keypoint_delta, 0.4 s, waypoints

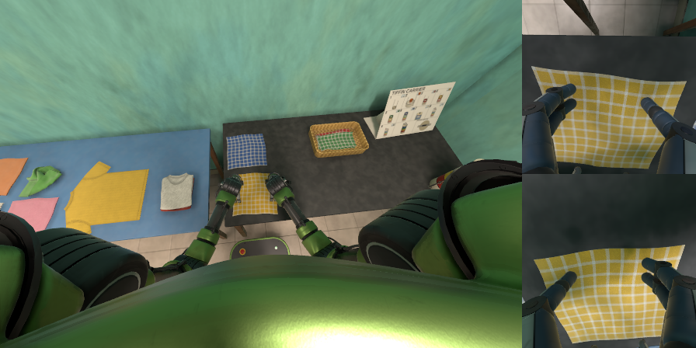R 66 922 342, 0 100 -2, 3 -2 -100, 92, tips 0 -55 146, 12 53 147, -12 54 147. L -130 923 334, 0 100 -2, -3 2 100, 91, tips 0 55 145, 12 -54 147, -12 -54 147. Base. Camera 962, 0 90 43, 100 0 0

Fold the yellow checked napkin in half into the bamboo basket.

R500519499500501505500501496t500500500i500500500m500500500 L500519500500500500500500500t500500500i500500499m500500499 B500500500
